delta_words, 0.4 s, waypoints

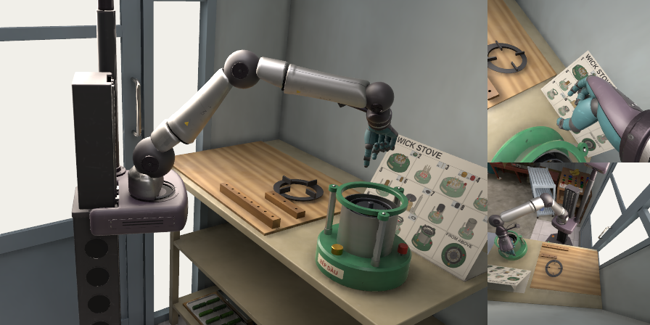R 396 521 1398, -3 100 2, 50 0 86, 37, tips 15 11 125, 15 82 126, 6 44 74, -10 40 66, -21 39 59. Base. Camera 776, 2 37 93, 100 -6 0

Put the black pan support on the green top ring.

R left 62 down 63 away 118 tipaway 3 ccw 29 tipright 2 open 2t500499500i500502500m500500500r500500500l501500500
